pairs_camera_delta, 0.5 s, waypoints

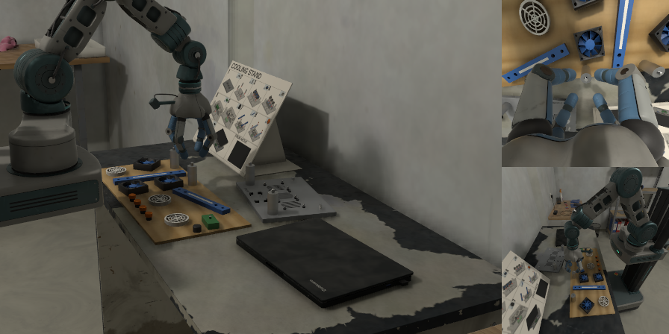R -161 -48 1814, -1 95 32, 44 -28 85, 50, tips 0 -35 158, 35 0 158, 0 34 157, -34 0 157. Base. Camera 641, 1 -95 -32

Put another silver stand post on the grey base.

position x=+0 y=+60 z=+22 rotation rx=+0.0 ry=+0.0 rz=+0.2 grip=-1 thumb thumb_x=+0 thumb_y=+0 thumb_z=+0 index index_x=+0 index_y=+0 index_z=+0 middle middle_x=+0 middle_y=+1 middle_z=+0 ring ring_x=-1 ring_y=+0 ring_z=+0 | base forward=+0 left=+0 turn_left=+0.0
